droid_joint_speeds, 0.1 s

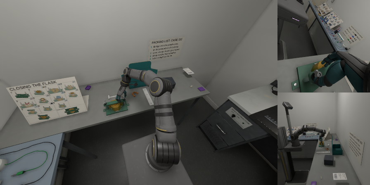R joints 22 52 41 72 3 78 -111, 495 111 116, 0 0 -100, -50 86 0, 44, tips 13 11 104, 18 68 106, 3 68 105. Torso joints 584. Base. Camera 15 134 705, 63 -21 -74, -32 -95 0

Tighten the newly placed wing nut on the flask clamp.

[0.14, -0.22, 0.08, 0.44, 0.08, -0.21, -0.01, 0.45, 0.000, 0.000, 0.000, 0.000, 0.000, 0.000, 0.000, 0.000, 0.000, 0.000, 0.000, 0.000, 0.00]
